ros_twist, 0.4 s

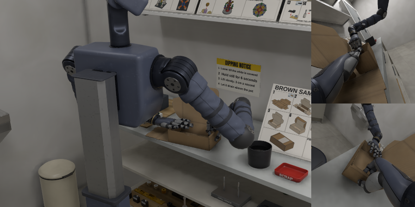R 463 -178 39, 2 13 -99, -1 99 13, 0, tips 16 33 123, 17 51 121, 7 47 62, -10 43 58, -21 41 52. L 457 16 -4, -11 -58 -81, -10 82 -57, 26, tips 51 -106 73, 26 -141 100, 4 -153 102, -18 -145 97, -42 -129 75. Base. Camera -1136 -872 878, 79 50 -36, 51 -86 -4

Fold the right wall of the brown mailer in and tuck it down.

right_twist: {linear: {x: 0.001, y: 0.004, z: -0.011}, angular: {x: 0.00, y: 0.00, z: 0.00}}
right_gripper: {position: 0.000}
right_thumb: {thumb_x: 0.002, thumb_y: 0.009, thumb_z: -0.006}
right_index: {index_x: 0.003, index_y: -0.006, index_z: -0.005}
right_middle: {middle_x: 0.000, middle_y: -0.001, middle_z: -0.003}
right_ring: {ring_x: 0.000, ring_y: 0.000, ring_z: 0.000}
right_little: {little_x: 0.000, little_y: 0.000, little_z: 0.000}
left_twist: {linear: {x: 0.000, y: 0.000, z: 0.000}, angular: {x: 0.00, y: 0.00, z: 0.00}}
left_gripper: {position: 0.030}
left_thumb: {thumb_x: -0.002, thumb_y: 0.003, thumb_z: 0.003}
left_index: {index_x: 0.000, index_y: 0.000, index_z: 0.000}
left_middle: {middle_x: 0.000, middle_y: 0.000, middle_z: 0.000}
left_ring: {ring_x: 0.000, ring_y: 0.000, ring_z: 0.000}
left_little: {little_x: 0.001, little_y: 0.004, little_z: 0.009}
cmd_vel: {linear: {x: 0.000, y: 0.000}, angular: {z: 0.000}}
